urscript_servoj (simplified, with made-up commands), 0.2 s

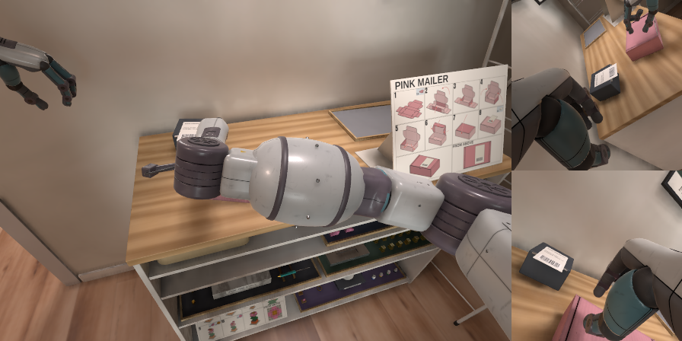R joints 98 18 -81 114 5 -95 83, 735 144 121, 49 4 -87, 87 0 49, 17, tips 21 31 154, 23 83 155, 8 55 93. L joints 106 65 -57 66 111 -83 -68, 793 570 228, 17 -1 -99, -41 91 -8, 35, tips 21 -30 153, 30 -86 154, 6 -86 154. Torso joints 412. Base. Head 4 41. Camera 229 6 512, 75 5 -66, 7 -100 0
right: servoj([1.7085, 0.3082, -1.4097, 1.9883, 0.0901, -1.6604, 1.4475])
right: rq_move(218)
right: set_thumb([0.021, 0.031, 0.154])
right: set_index([0.023, 0.083, 0.155])
right: set_middle([0.008, 0.055, 0.093])
left: servoj([1.8574, 1.1378, -1.0011, 1.1583, 1.9437, -1.4426, -1.1813])
left: rq_move(179)
left: set_thumb([0.021, -0.030, 0.153])
left: set_index([0.030, -0.086, 0.154])
left: set_middle([0.006, -0.086, 0.154])
set_torso([0.412])
set_base([0.000, 0.000, 0.0000])
set_head([0.0712, 0.7152])

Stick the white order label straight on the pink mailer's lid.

right: servoj([1.6982, 0.2763, -1.4256, 1.9575, 0.0178, -1.6600, 1.4791])
right: rq_move(220)
right: set_thumb([0.021, 0.031, 0.153])
right: set_index([0.023, 0.081, 0.155])
right: set_middle([0.009, 0.054, 0.093])
left: servoj([1.8572, 1.1380, -1.0007, 1.1580, 1.9445, -1.4427, -1.1818])
left: set_thumb([0.022, -0.030, 0.153])
set_base([0.000, 0.000, 0.0003])
set_head([0.0727, 0.7152])
